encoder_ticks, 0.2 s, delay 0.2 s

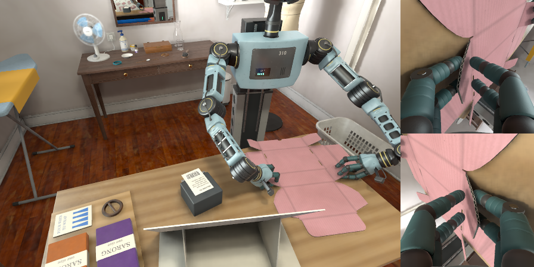R joints 53 17 -50 44 95 -93 89, 509 -83 808, -36 66 -66, 10 -67 -74, 8, tips 19 -11 132, 19 13 132, -19 15 131, -19 -11 131. L joints 54 34 -56 44 107 -96 80, 500 219 808, -31 -69 -65, -6 -67 74, 7, tips 18 11 131, 19 -13 131, -19 -13 131, -19 14 131. Torso joints 676. Base. Camera 1134 -413 1520, -80 6 -60, 9 100 -2
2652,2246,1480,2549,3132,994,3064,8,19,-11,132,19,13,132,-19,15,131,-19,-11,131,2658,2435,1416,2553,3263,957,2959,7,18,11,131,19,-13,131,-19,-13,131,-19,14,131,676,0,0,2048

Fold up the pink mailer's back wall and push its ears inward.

2597,2307,1502,2677,3132,1047,3056,0,19,-6,131,19,9,131,-19,7,131,-19,-5,131,2611,2500,1432,2664,3286,1019,2940,0,18,7,132,19,-9,132,-19,-4,131,-19,6,131,677,0,0,2048
